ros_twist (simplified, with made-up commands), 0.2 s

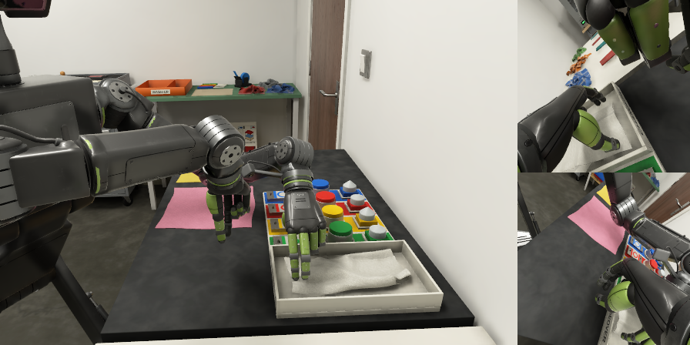R 425 127 113, 8 -13 -99, -48 86 -15, 12, tips 15 34 125, 24 61 126, 6 61 125, -10 40 66, -21 39 60. L 554 194 51, 10 -11 -99, -54 83 -15, 81, tips 15 1 125, 24 -94 126, 6 -95 125, -10 -40 66, -22 -39 60. Base. Camera 804 -361 494, -48 79 -38, 86 51 -2

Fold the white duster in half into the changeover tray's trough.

right_twist: {linear: {x: 0.000, y: 0.000, z: 0.000}, angular: {x: 0.00, y: 0.00, z: 0.00}}
right_gripper: {position: 0.012}
right_thumb: {thumb_x: 0.000, thumb_y: 0.000, thumb_z: 0.000}
right_index: {index_x: 0.000, index_y: 0.000, index_z: 0.000}
right_middle: {middle_x: 0.000, middle_y: 0.000, middle_z: 0.000}
right_ring: {ring_x: 0.000, ring_y: 0.000, ring_z: 0.000}
right_little: {little_x: 0.000, little_y: 0.000, little_z: 0.000}
left_twist: {linear: {x: -0.007, y: -0.002, z: 0.001}, angular: {x: 0.00, y: 0.00, z: 0.00}}
left_gripper: {position: 0.081}
left_thumb: {thumb_x: 0.000, thumb_y: 0.000, thumb_z: 0.000}
left_index: {index_x: 0.000, index_y: 0.000, index_z: 0.000}
left_middle: {middle_x: 0.000, middle_y: 0.000, middle_z: 0.000}
left_ring: {ring_x: 0.000, ring_y: 0.000, ring_z: 0.000}
left_little: {little_x: 0.000, little_y: 0.000, little_z: 0.000}
cmd_vel: {linear: {x: 0.000, y: 0.000}, angular: {z: 0.00}}
